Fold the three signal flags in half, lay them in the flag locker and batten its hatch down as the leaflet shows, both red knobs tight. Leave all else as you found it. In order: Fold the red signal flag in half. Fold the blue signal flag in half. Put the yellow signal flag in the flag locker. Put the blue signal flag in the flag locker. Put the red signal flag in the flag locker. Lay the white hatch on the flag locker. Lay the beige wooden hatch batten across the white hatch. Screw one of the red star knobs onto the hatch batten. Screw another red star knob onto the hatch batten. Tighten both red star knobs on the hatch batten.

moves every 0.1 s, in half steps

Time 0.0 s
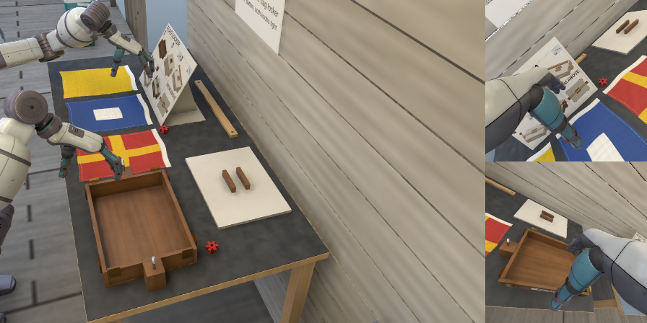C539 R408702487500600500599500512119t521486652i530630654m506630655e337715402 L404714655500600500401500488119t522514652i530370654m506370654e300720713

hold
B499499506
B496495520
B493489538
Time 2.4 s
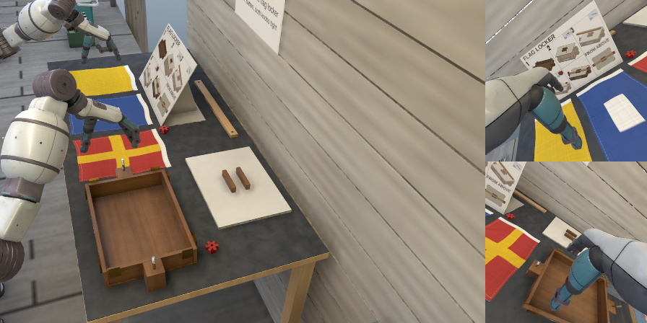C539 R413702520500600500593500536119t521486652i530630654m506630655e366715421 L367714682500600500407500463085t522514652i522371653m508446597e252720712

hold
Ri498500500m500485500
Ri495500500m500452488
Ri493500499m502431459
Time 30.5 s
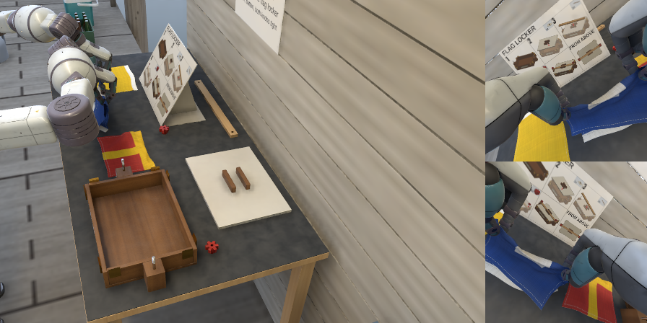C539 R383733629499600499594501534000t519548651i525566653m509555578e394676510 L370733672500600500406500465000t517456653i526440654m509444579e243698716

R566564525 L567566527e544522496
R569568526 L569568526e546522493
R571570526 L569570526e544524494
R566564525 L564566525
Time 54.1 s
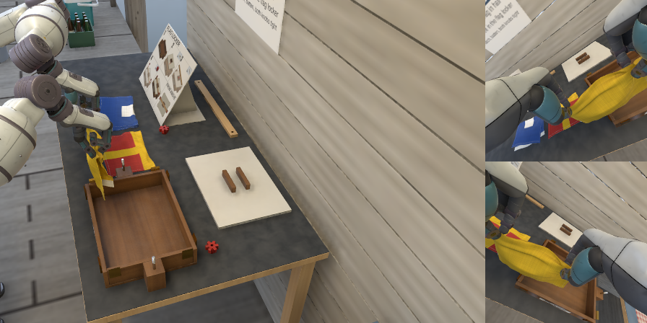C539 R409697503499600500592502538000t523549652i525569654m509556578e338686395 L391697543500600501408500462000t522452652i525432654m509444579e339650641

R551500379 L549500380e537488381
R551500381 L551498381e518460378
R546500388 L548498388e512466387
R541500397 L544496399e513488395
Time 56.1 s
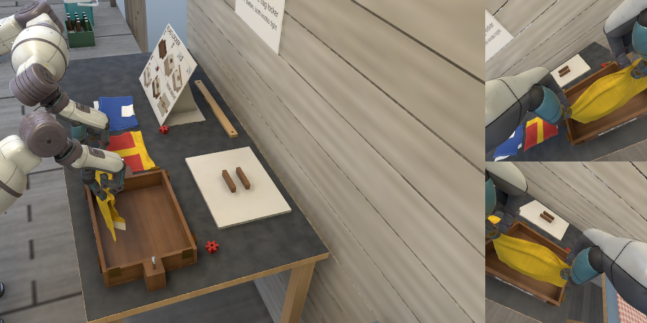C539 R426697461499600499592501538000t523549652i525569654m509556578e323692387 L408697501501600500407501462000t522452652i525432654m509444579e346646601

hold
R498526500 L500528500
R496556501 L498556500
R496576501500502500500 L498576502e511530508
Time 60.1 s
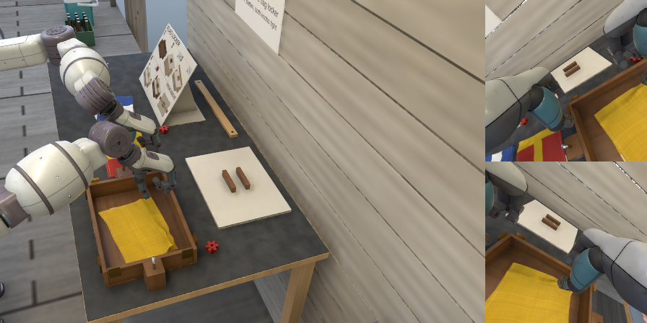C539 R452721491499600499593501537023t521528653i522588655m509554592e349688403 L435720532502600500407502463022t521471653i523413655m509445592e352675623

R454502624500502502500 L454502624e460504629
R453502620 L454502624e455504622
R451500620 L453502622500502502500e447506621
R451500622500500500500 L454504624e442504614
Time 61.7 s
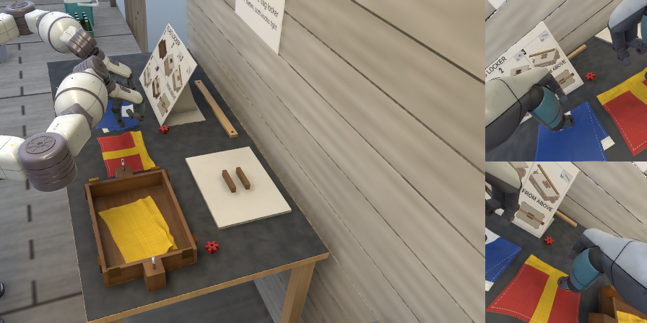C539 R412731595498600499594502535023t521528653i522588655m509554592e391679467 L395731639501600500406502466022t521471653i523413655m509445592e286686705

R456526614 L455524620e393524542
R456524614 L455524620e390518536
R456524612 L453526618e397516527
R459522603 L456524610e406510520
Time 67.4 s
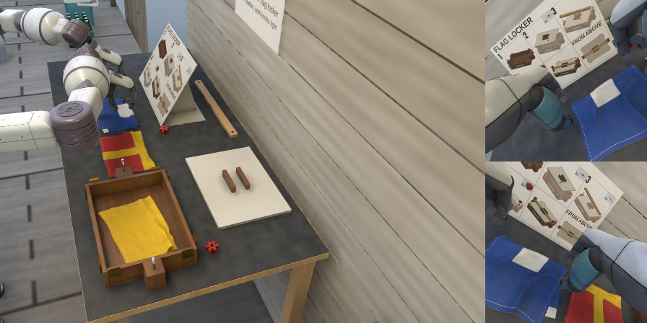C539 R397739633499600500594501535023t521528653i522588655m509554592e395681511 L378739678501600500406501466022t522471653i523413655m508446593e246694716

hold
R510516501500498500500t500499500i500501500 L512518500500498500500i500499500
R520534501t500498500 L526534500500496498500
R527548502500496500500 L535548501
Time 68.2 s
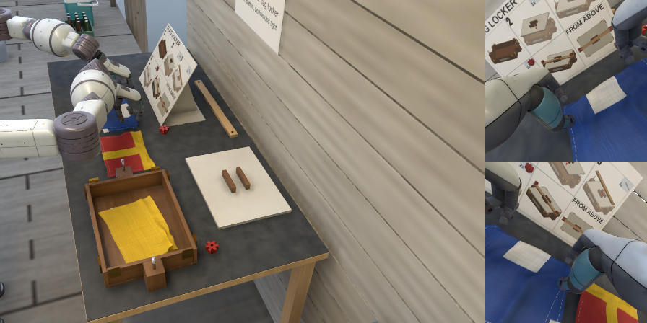C539 R403753634500600500593500537025t521527653i522589655m509555593e395689510 L386753678501600501407501463022t522471653i523412655m508445593e254698715

R500532500 L498532500e496510501
R500514500500500500500i500500499 L500514500
L498512500
Rt501500500 L500512502
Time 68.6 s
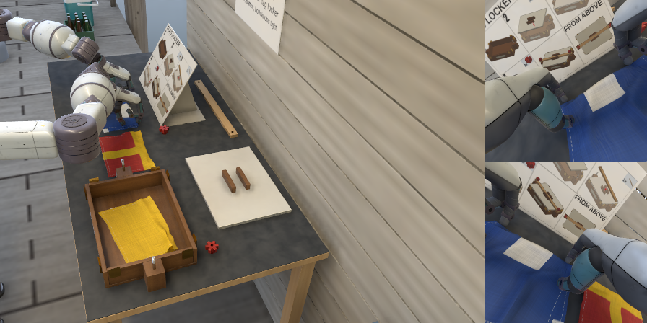C539 R403756634500600500593500538025t521527653i522590655m509555593e395691510 L385756678502600501407502463022t521471653i523412655m508445593e254699715

hold
Lt500502501
L500510502
Rt501499500
L500510502
Lt501502500
Lt501503500
hold
Rt501501500 Lt501500500i500501500
Rt500505500i500496500 Lt501495500i500504500
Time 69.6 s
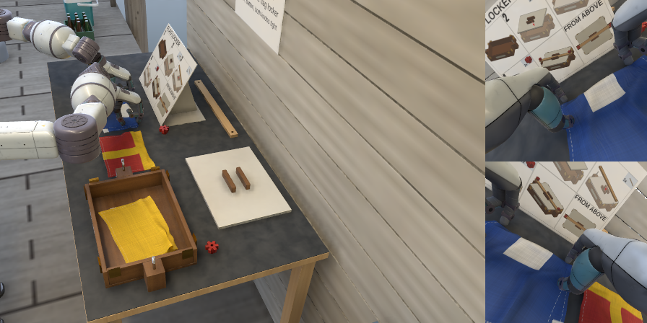C539 R403756634500600500593500538025t521527653i522589654m509555593e395691510 L385756678501600500407501463022t521471653i523413655m508445593e254699715

Rt501508500i501493500 Lt500492500i500508500
Rt500511500i501489500 Lt501489500i501510500
Rt500513500i501489500 Lt501499500i500502500
R504510501t501507499i500497500 Lt502487497i502510497m500500498
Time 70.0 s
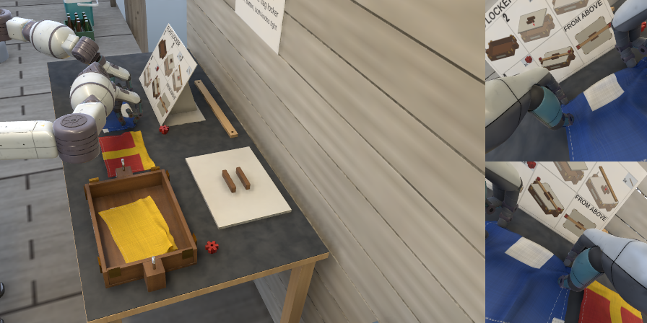C539 R402756634500600500593500538015t520531654i523579655m509555593e395691510 L385756678501600500407501463015t521468653i523420655m508445593e253699715

Rt502520495i502486496m500500497 Lt502475493i503521493m501501496
Rt504532490i505475491m500499496 Lt504467490i505527490
Rt504534489i505473490 Lt502476492m500500496
Rt503522492i503483493m500500496 Lt502481493m500500496
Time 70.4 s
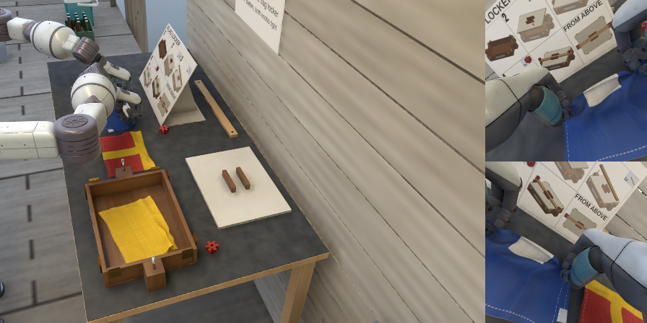C539 R403757634500600500593500538000t522547651i527567651m509554589e395691510 L386757678502600501407502463000t523453650i527433651m509446588e254700715

Rm500500496 Li501516494m500500496
Rt502519493i502484494m500500496 Lt501481493m500500496
Rt501517494i501486495m500500496 Lt501482494m500500496
Rt501514496i501488496m500500496 Lt502484495i503513495m500500496
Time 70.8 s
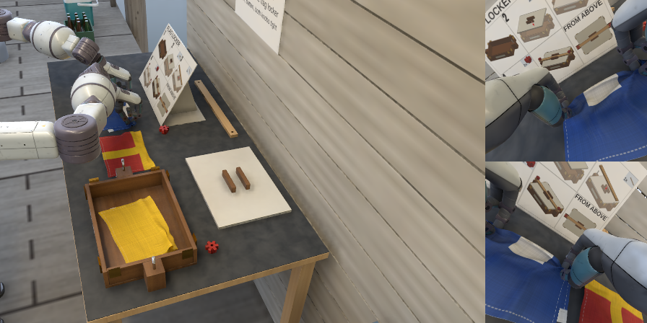C539 R403757634500600500593500538000t522547651i526567652m509554583e395691510 L386757678502600501407502463000t522453651i525433652m509446583e253700715

Rt501515495i501488495m500500496 Lm500500496
Rt502516495i502487495m500500497 Li502514495m500499497
Rm500501497 Lt501485495i501514495m500499498
Lm500499498
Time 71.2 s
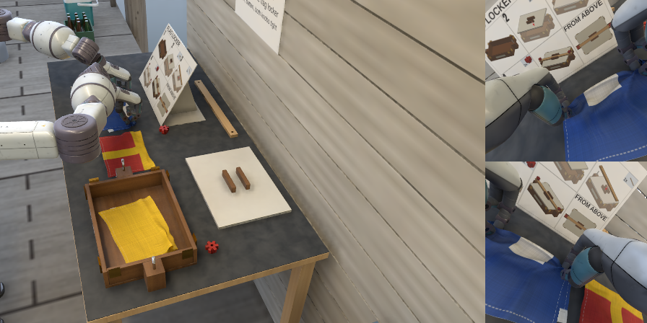C539 R403757634500600500593500538000t522547652i525567653m509554580e395691510 L386756678502600501407502463000t522453651i525433652m509445579e253700715

Rm500501499 Lm500499499
Rt502516494i502486495
Rm500501500 L499506504
R502500500 L499500504
R502492500t502517494 L500490502
R500470500 L500468500
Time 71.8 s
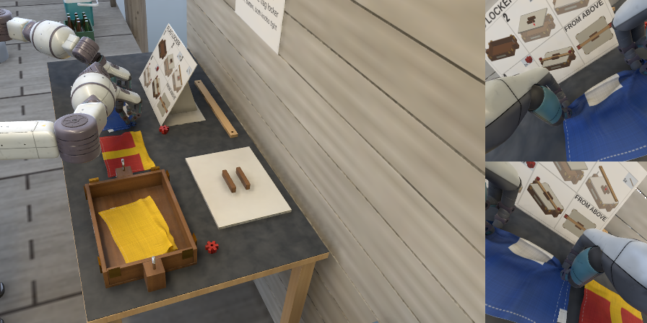C539 R403756634500600500593500538000t522547652i525567653m509556579e395691510 L385756678502600501407502462000t522453651i525433652m509444578e253699715

R500448502 L500448498
R498434502 L499436496
R496436503i502486494 L501436496
R498450502 L502450498e506478499
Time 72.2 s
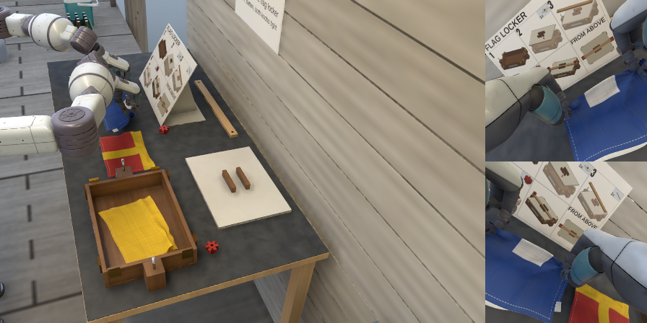C539 R403744634500600500593500537000t522547652i525567653m509556579e395684510 L386744677502600501407502462000t522453652i525433652m509444578e254696715

R500466502 L502466500
R500484502 L502482500
hold
L500500500
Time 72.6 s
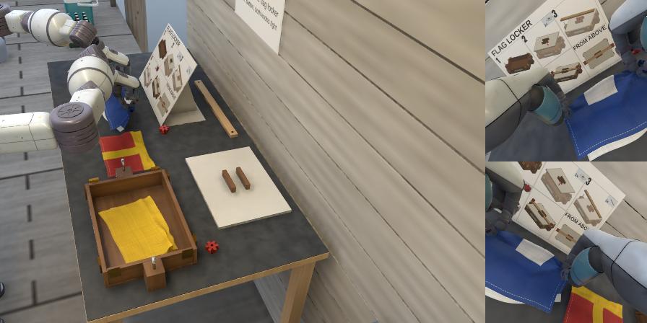C539 R403739635500600500593500537000t521547652i525567653m509556579e395682510 L386739677502600501407502463000t522453652i525433652m509444578e254694715

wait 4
R500500498
hold
hold
hold
R484480490 L484482490
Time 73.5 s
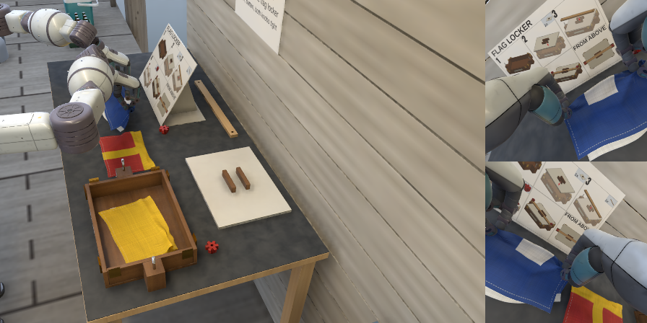C539 R403739635500600500593500537000t522547652i525567653m509556579e395682510 L386739677502600501407502463000t522453652i525433652m509444578e254694715

R466460477 L466460477
R446436463 L446436463
R436426453 L434424451
R438418436498500502500 L438418434e486466500
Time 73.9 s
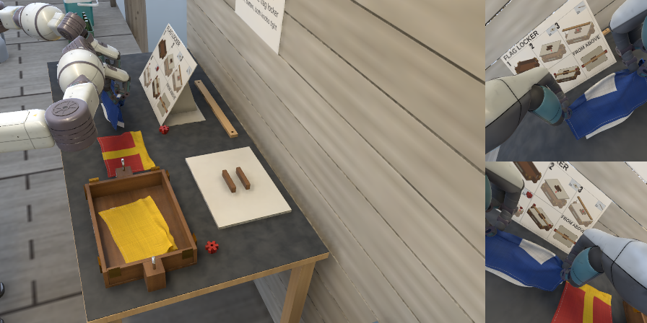C539 R393728628500600501593499538000t521547652i525567653m509556579e394675505 L376727670502600501407503462000t522453652i525433652m509444578e249691715

R448424421 L448422419499500504500e506462499
R467434402 L469434399e542464494
R485446387 L487446385e573466487
R502458378 L504458376e594464482
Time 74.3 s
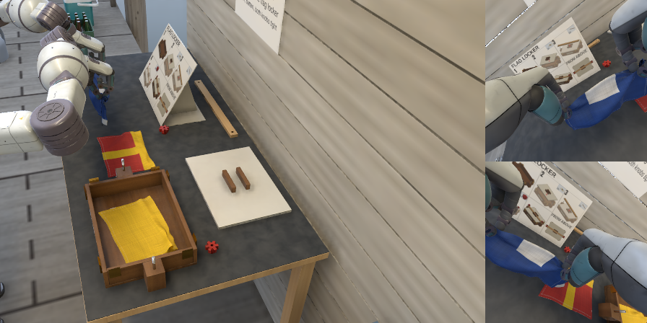C539 R385713608500600500593500537000t521547652i525567653m509556579e393668487 L368713651502600500407502462000t522453652i525433652m509444578e255683714

R512464375 L514464373e607460472
R516470374 L516470372e616458463
R516470374 L516468374e615458457
R516468374498500502500 L516468374e614456449
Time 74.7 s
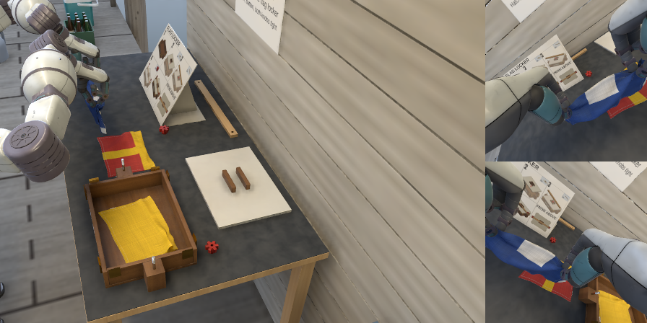C539 R388706582500600500593500537000t521547652i525567653m509556579e387668460 L370706624501600501407501462000t522453652i525433652m509444578e279675707

R514470375 L516468374500502500500e612456439
R514470375 L516470374e609454431
R518470376 L516470376e606452422
R522472375 L522474375e604454412
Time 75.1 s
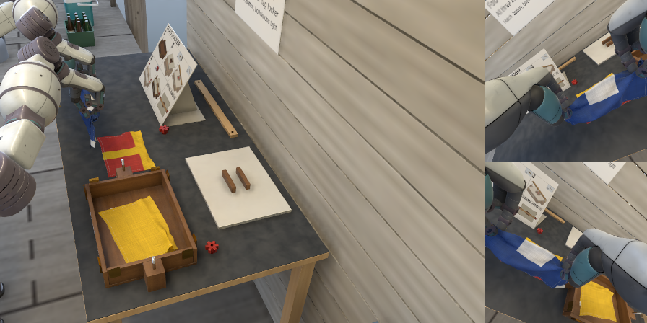C539 R391700555500600500593500537000t521547652i525567653m509556579e374671433 L374699598501600501407501463000t522453652i525433652m509444578e302665692

R528482377500500502500 L528482377e599460406
R536488377 L536488377e595466401
R543494378 L543494378e590474396
R547498380 L545498380e583480393
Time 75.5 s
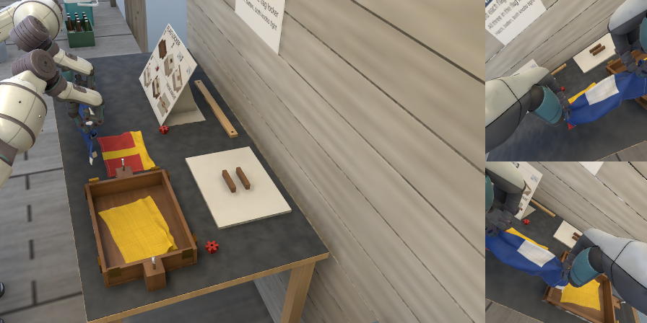C539 R398697529499600500593501538000t521547652i525567653m509556579e357679411 L381696571501600501407501463000t522453652i525433652m509444578e322657671

R549500382 L547500382e575482390
R547500382 L547500382e554456389
R547500382 L547500382e542448389
R547498382 L547498382e542464387
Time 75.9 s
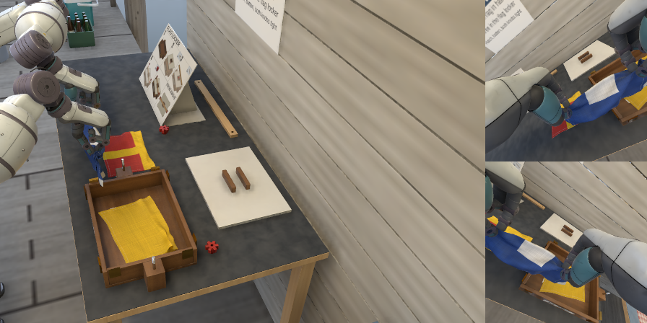C539 R408697504499600500593501538000t521547652i525567653m509556579e340686397 L391697546500600501407500463000t522453652i525433652m509444578e335650647

R549500382 L549500382e544484384
R551502381 L551502381e535482382
R549502382 L550500384e519464380
R542500391 L545498392e514472387
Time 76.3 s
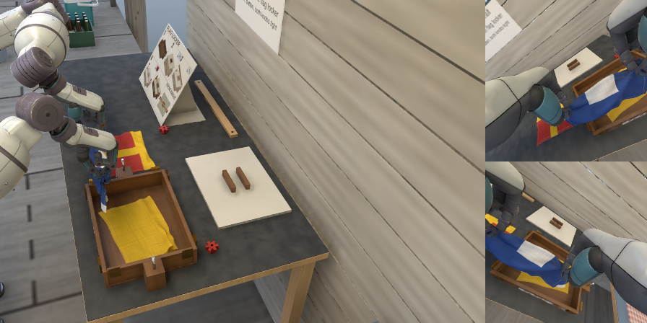C539 R417697481499600500593501538000t521547652i525567653m509556579e328690390 L400697524500600501407500463000t522453652i525433652m509444578e343644621

R536498404 L538496403e514492401
R530500427 L532500427e511504426
R523502450 L523500450
R513500476 L513498478
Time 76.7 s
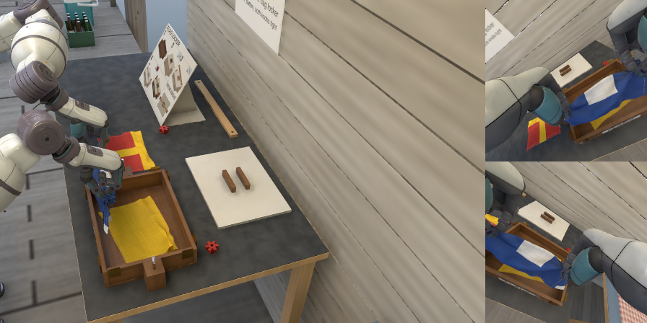C539 R425697461499600500593501538000t521547652i525567653m509556579e322692387 L407697504500600501407500463000t522453652i525433652m509444578e345644603

R503498493
hold
L500500502
hold
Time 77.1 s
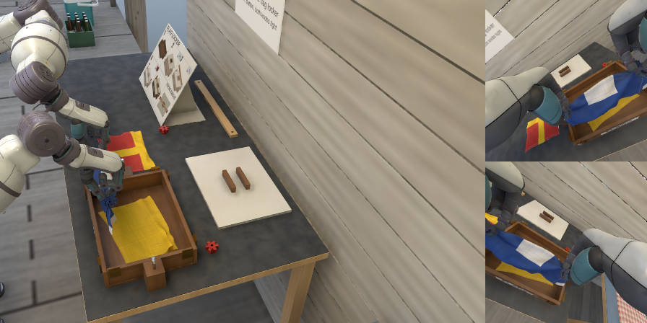C539 R425697460499600499593501537000t521547652i525567653m509556579e322692387 L408696503501600501407501463000t522453652i525433652m509444578e345644603

hold
hold
hold
hold
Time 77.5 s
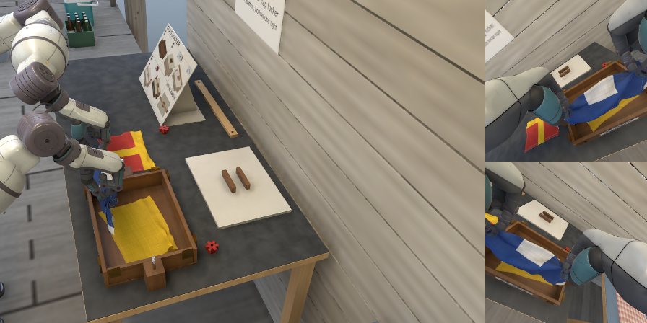C539 R425697460499600499593501537000t521547652i525567653m509556579e322692387 L408697503501600501407501463000t522453652i525433652m509444578e345644603

hold
hold
hold
hold
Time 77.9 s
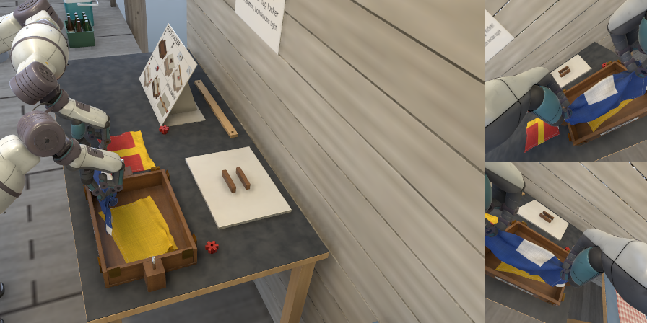C539 R425697460499600499593501537000t521547652i525567653m509556579e322692387 L408697503501600501407501463000t522453652i525433652m509444578e345644603

hold
hold
hold
R500526500 L500526500
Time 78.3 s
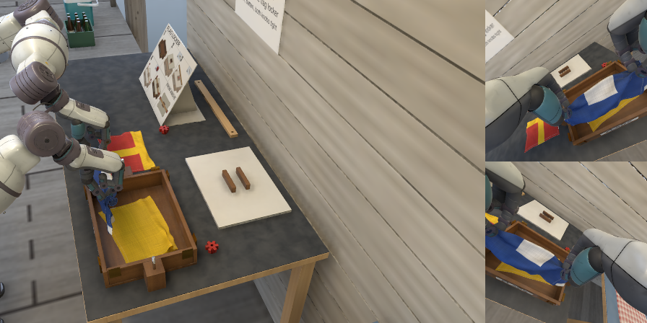C539 R425697460499600499593501537000t521547652i525567653m509556579e322692387 L408697503501600501407501463000t522453652i525433652m509444578e345644603

R500554500 L500554500
R502574500 L502574500e513530504
R504578501 L504576501e512530502
R513578504 L513578504e515538504
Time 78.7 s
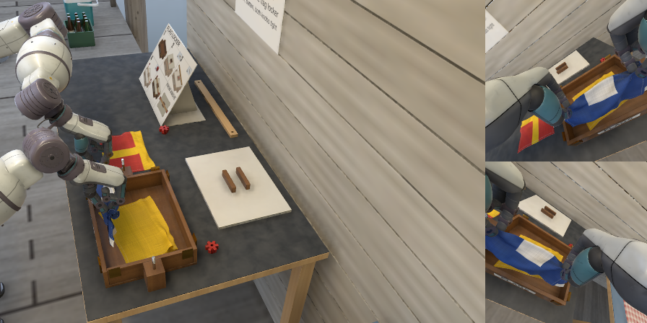C539 R426708461499600499593501537000t521547652i525567653m509556579e318694385 L408708503501600501407501463000t522453652i525433652m509444578e348650604

R526576510 L526576510e517546506
R543570518 L543570518e524570509
R556566522 L556568524e522578515
R562562525 L561564527e518568512
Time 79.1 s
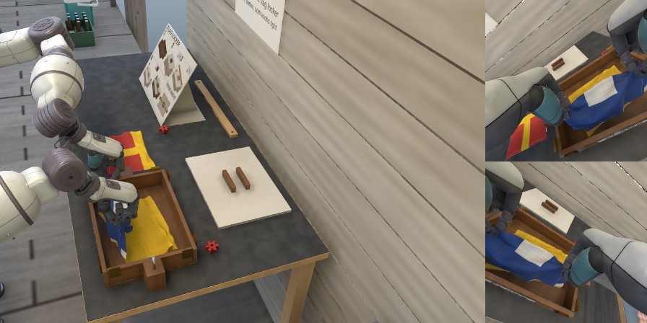C539 R434725464499600499593502537000t521547652i525567653m509556579e322693387 L416725506500600501407501463000t522453652i525433652m509444578e352663605

R560560523e526502510 L560562525e516574510
R558558524 L558560524e513570508
R560560523 L560560523e511572506
R562560525 L560558525e510576502
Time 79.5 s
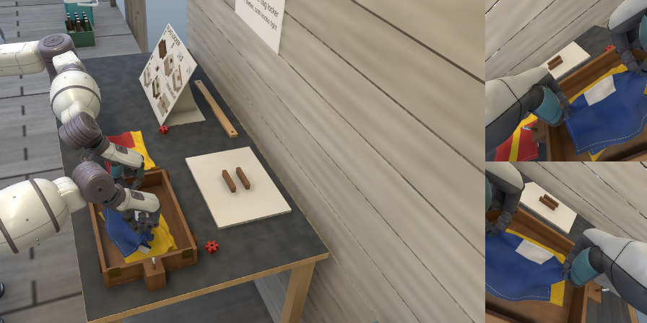C539 R447738469498600499593502538000t521547652i525567653m509556579e332693392 L429738511500600501407500463000t522453652i525433652m509444578e355678607

R558560524 L558562526
R549546519 L550548521
R535534515 L536534513
R517516508 L517516506
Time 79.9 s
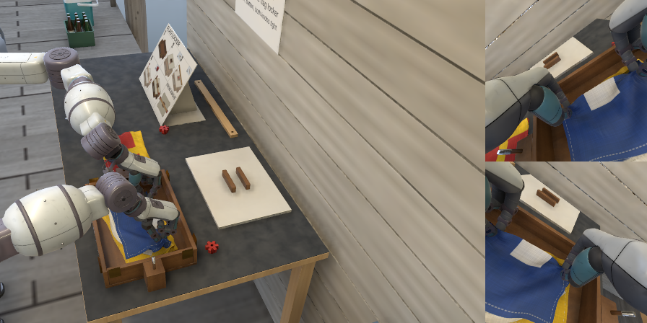C539 R457748473498600499593502538000t521547652i525567653m509556579e341694397 L439748516500600500407500463000t522453652i525433652m509444578e356688606

hold
R500498500
hold
hold
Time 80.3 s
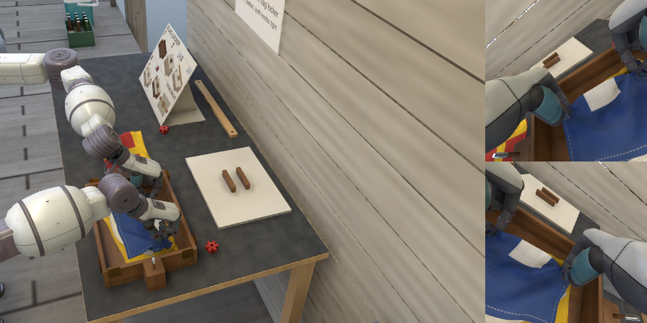C539 R458749474499600499593501537000t521547652i525567653m509556579e342694398 L440749516501600500407501463000t522453652i525433652m509444578e356689606

R485478494 L485480494
R470454486 L470456486e498472502
R455434482 L455434482e497460505
R449428481 L450426479e496456501
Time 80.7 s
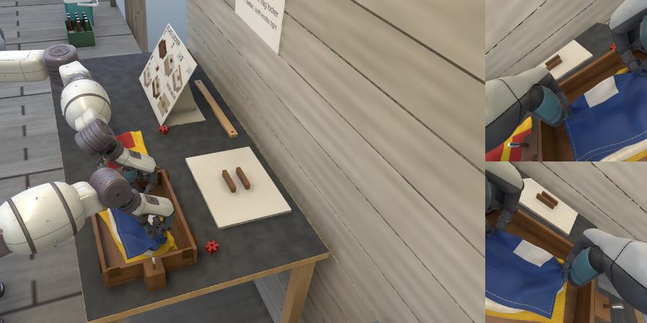C539 R454743472499600499593501537000t521547652i525567653m509556579e337693395 L437743514501600500407501463000t522453652i525433652m509444578e356684607

R450428479 L450426479e496458499
R452428479 L450428479e495456495
R453426481 L453428481e493452495
R453424481 L455422480e486426490
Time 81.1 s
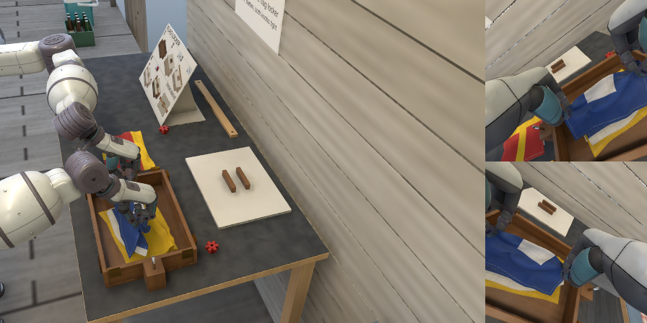C539 R442726467500600500593501537000t521547652i525567653m509556579e329692390 L425726510502600500407502463000t522453652i525433652m509444578e354674607

R461418483 L461418483e484420488
R470412488 L470412488e478412489
R484406502 L482408501e473412498
R491410520 L490408518e475428510
